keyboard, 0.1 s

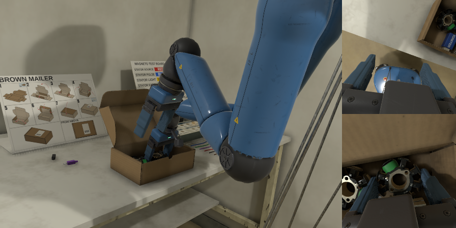R -14 441 1134, -21 94 28, 72 -5 70, 83. L -31 246 830, -31 94 15, 55 5 83, 90. Base. Camera 467, 2 23 97, 100 -9 0

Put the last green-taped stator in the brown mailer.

R> z11 L> z4
